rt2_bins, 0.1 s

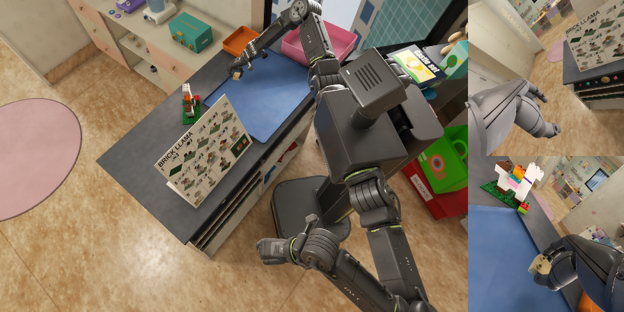R 352 -621 83, 0 0 -100, 93 -37 0, 26, tips 13 19 104, 19 57 105, 5 57 105, -8 33 49, -18 33 44. L 381 298 361, 0 0 -100, -97 26 0, 30, tips 13 -10 104, 12 -69 105, 5 -37 63, -8 -34 55, -17 -32 50. Base. Camera 454 389 1157, -2 -45 -89, -99 15 -6

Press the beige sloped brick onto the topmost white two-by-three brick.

0 141 133 140 128 129 133 221 128 128 128 128 128 128 128 128 128 128 128 128 128 128 128 128 128 128 128 128 128 159 128 128 128 128 128 128 128 128 128 128 128 128 128 128 128 128 128 128
